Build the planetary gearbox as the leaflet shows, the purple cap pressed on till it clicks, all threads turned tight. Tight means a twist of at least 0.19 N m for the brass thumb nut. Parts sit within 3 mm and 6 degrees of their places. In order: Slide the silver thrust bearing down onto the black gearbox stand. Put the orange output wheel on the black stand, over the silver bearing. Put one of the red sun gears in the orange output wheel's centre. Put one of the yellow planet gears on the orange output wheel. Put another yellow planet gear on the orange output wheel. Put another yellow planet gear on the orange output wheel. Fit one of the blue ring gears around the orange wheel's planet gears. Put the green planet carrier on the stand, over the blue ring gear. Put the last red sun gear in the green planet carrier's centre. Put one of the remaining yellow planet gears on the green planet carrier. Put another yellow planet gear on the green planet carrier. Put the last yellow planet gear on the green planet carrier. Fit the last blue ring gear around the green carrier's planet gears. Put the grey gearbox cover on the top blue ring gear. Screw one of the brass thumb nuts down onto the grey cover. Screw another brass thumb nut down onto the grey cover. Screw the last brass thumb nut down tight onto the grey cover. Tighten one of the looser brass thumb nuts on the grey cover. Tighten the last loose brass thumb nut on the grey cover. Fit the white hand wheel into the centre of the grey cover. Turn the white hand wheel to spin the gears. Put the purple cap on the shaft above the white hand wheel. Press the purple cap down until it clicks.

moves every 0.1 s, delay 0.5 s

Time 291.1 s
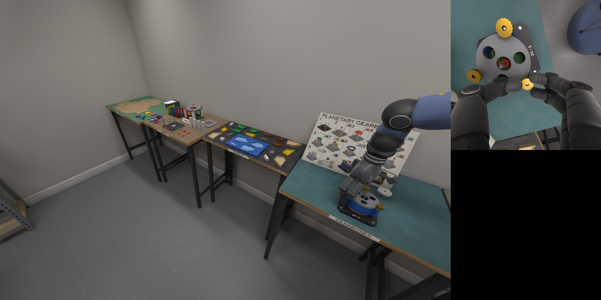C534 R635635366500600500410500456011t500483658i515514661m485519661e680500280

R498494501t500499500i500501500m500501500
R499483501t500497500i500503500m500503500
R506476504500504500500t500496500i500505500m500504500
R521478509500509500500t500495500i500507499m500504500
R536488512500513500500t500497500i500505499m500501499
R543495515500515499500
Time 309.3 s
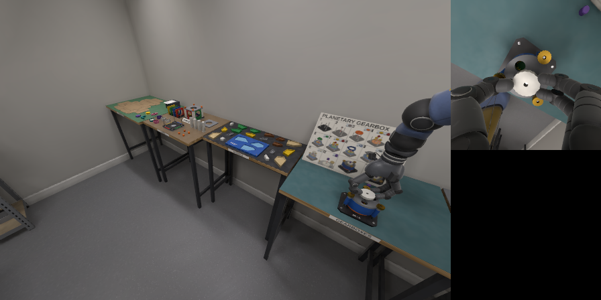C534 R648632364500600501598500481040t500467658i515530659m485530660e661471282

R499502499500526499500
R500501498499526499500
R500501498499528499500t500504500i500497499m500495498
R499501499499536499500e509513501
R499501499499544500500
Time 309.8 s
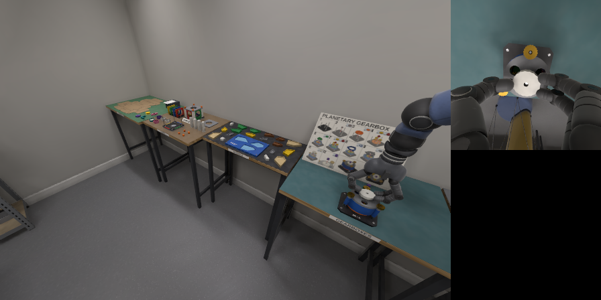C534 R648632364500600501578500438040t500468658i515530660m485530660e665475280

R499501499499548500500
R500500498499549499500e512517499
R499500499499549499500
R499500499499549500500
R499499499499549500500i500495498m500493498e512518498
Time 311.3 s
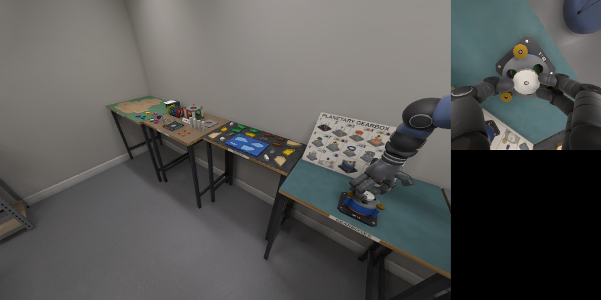C534 R649633364499600500400499496040t500468659i515531661m485529660e681496272

R499498499500538500500
R499498499500520500500
hold
hold
R499499499
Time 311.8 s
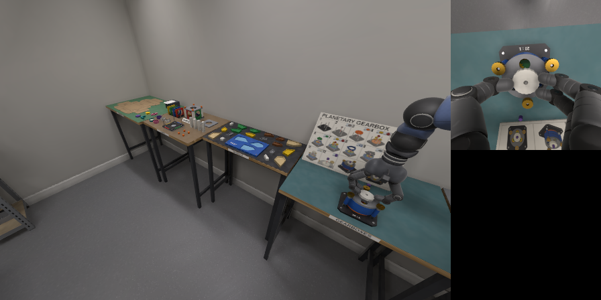C534 R649633364499600501437499577040t500467659i515530660m485529660e685504269

hold
hold
Rt500504499i500497498m500498498
Rt500501500i500499500m500499500
Rt500499500i500501500m500501500
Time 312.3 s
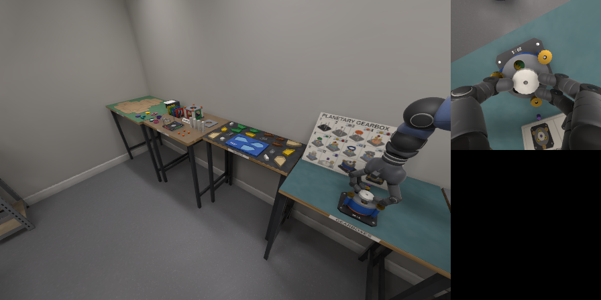C534 R649633364499600501459499591040t500467659i515530660m485528660e686507268

Rt500497500i500502500m500502500
R499498499t500496500i500504500m500504500
Rt500497500m500505500
Rt500499500
R499495499
R499493499
hold
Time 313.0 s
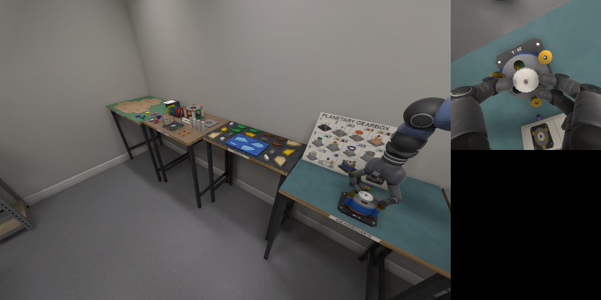C534 R649633364499600501459499591042t500465659i515531660m485530660e686507268

R499497499
hold
hold
R499499499500480500500t500504500i500496500m500496500
R499499499500460500500t500512500i500489500m500489500
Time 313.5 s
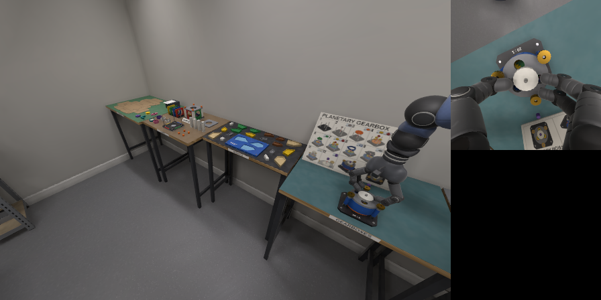C534 R649632364499600501459499591048t500464659i515534660m485534660e686506268

R499498499500453500500i500489500m500489500e493487506
R499498499500452500500t500505500i500495500m500495500
R499498499501453500500t500502500i500497500m500497500
R499498499501453501500
R500498499500453500500t500502500m500498500e492487506
R500498499500453500500t500501498i500497499m500497499
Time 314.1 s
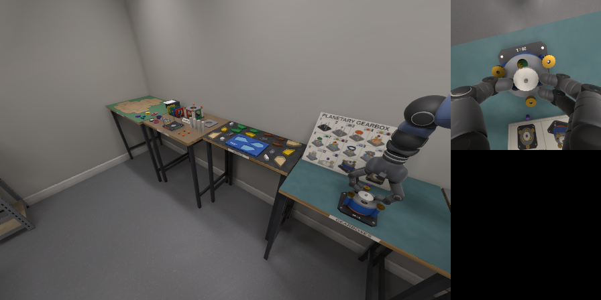C534 R648632364499600501434499575040t500468659i515530660m485530660e685504269

R499498500500453500500t500500499i500499500m500499500
R499498499501452500500t500501500
R499499499501455500500e492487506
R499501499500473500500
R499503499500491500500
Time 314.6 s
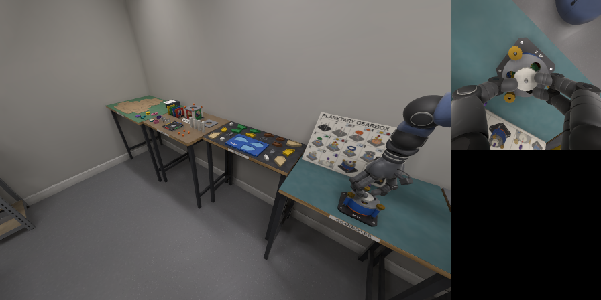C534 R648632364499600500400499494026t500475659i515523660m485523660e680496271

R499505499
R500503499501504500500
R499500499500521500500
R499499498500539500500
R499499499500548500500
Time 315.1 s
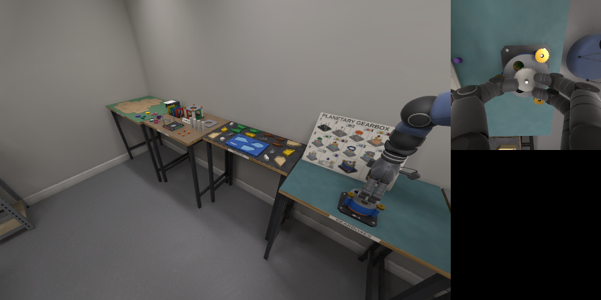C534 R649632364500600499433499425023t500476659i515522660m485522660e676489275

R499499499500549500500e510517495
R499499499500549500500
R499499498499548500500
R499499498499547500500
R499499499500546499500
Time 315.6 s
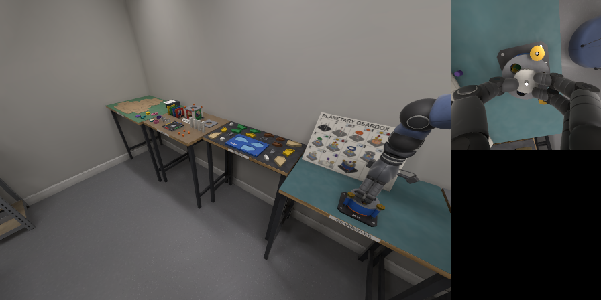C534 R649634364499600499414499449023t500476659i515522660m485522660e679493273

R499499499500546499500t500499500e507514498
R499499499500547500500
R499499499500547500500
R499499498499547500500
R498499499500547500500e505513499
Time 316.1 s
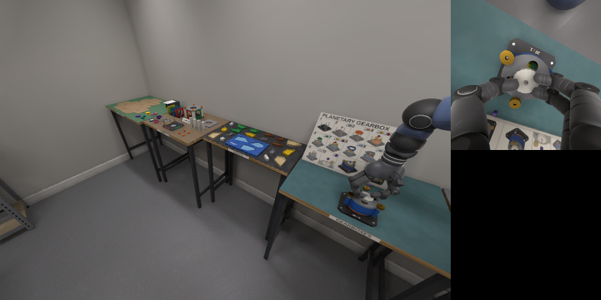C534 R649634364499600500407499537023t500476659i515522660m485522660e684502270

R499499499500547500500m500501500
R499499499500546500500
R499499499500547500500
R498499499500546500500i500501500
R499499499499532500500
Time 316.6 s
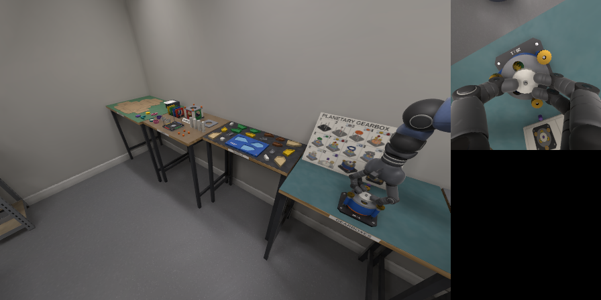C534 R648634364499600501471499596024t500476659i515522660m485522660e687509269

R499499500500514500500
hold
hold
R499494498e496490501
R499490499500497500500t500501500e492478501
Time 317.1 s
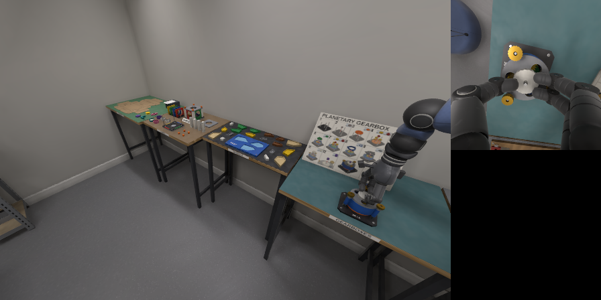C534 R648634364500600502556499583024t500476659i515522660m485523660e690516267

R499491499500484500500e489473503
R499495499500471500500e492481503
R500498499500465500500e495489503
R500499499500460500500t500499500
R500498499501456500500
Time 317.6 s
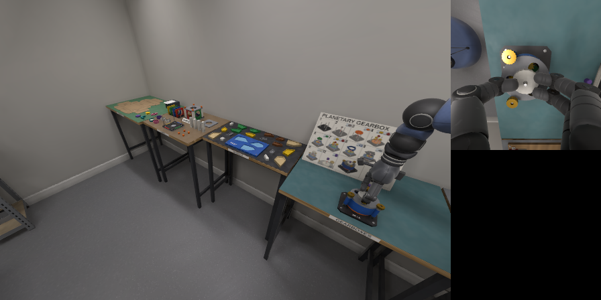C534 R648634364500600502566499575025t500476659i515523660m485523660e689515267

R499498499501454501500
R499498498500453500500e494488504
R500498499500453500500
R500498499500453500500
R499499499501454501500e493489504
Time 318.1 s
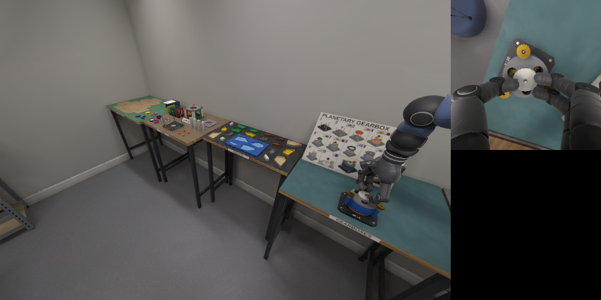C534 R648632364500600501518499598024t500476658i515523660m485523660e685504269

R499500499501468500500
R499502499500487500500
R499504499
R500504500
R499502499501514500500
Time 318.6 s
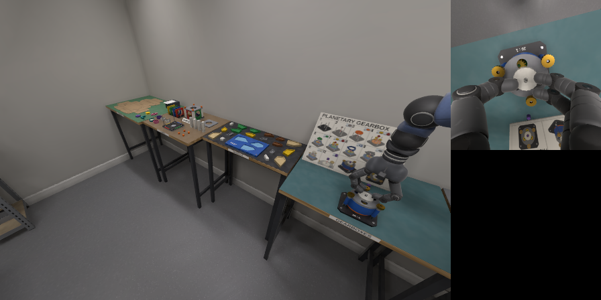C534 R649632364499600500435499576025t500476659i515523660m485523660e682497270

R498499499500534499500
R499499498500545499500m500499500
R499499499500547500500e508516497
R499499499500547500500
R499499499500547500500
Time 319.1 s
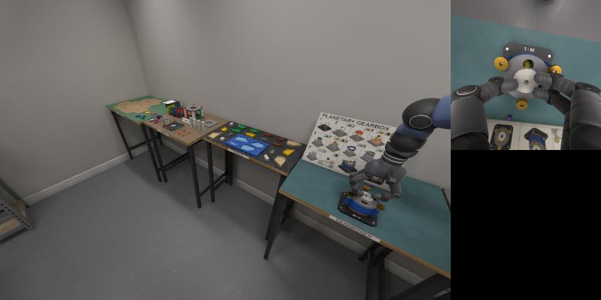C534 R649634364499600500416499554025t500476659i515523660m485523660e680495272

R499498499500547500500
R499499499500547500500e506514499
R499499499499547500500
R498498499499542500500
R499499499500524499500
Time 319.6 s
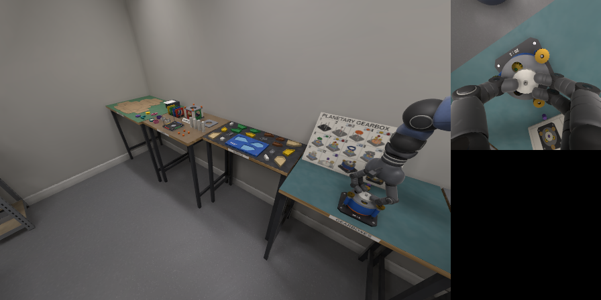C534 R648634364499600501479499598024t500476658i515523660m485522660e684503270

R499499499500508499500
hold
hold
hold
R499494499
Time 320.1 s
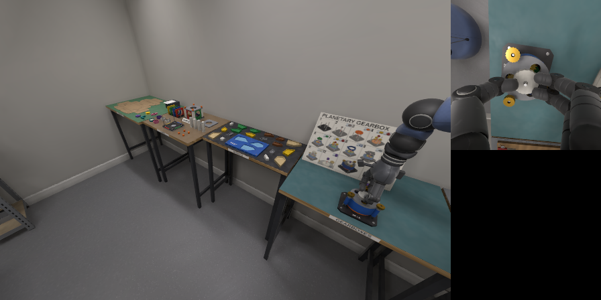C534 R648634364499600501561499579024t500476658i515523660m485522660e687510269

R499490499500496500500i500499500
R499491499501480500500e496489498
R499495499501463500500
R500498499500455500500
R500499499500453500500
R500498499500453500500i500501500
